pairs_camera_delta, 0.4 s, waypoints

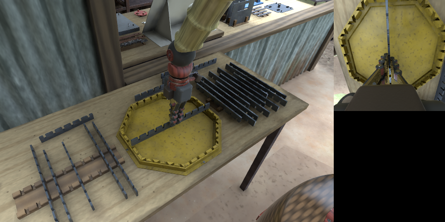R 27 33 829, -6 73 68, -58 -58 57, 6. Base. Camera 662, 3 -72 -69

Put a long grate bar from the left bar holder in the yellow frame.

position x=+0 y=+6 z=+7 rotation rx=+0.1 ry=+0.0 rz=+0.1 grip=-5
